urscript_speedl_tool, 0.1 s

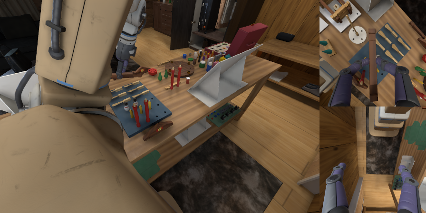R 381 232 -33, 0 100 0, -57 0 82, 126, tips 0 -74 146, 0 74 147. L -157 274 464, -33 93 15, 15 -11 98, 12, tips 0 15 144, 0 -14 144. Base. Head 55 45. Camera 537, 0 71 70, 100 0 0

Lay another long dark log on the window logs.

speedl(in_tool([0.000, 0.000, 0.000, 0.00, 0.00, 0.00]), a=5) # right
rq_move(0) # right
set_thumb([0.000, 0.000, 0.000]) # right
set_index([0.000, 0.000, 0.000]) # right
speedl(in_tool([0.241, -0.099, 0.086, 0.27, 0.08, -0.48]), a=5) # left
rq_move(255) # left
set_thumb([0.000, 0.000, 0.000]) # left
set_index([0.000, 0.000, 0.000]) # left
set_base([0.000, 0.000, 0.00])
set_head([0.00, 0.00])
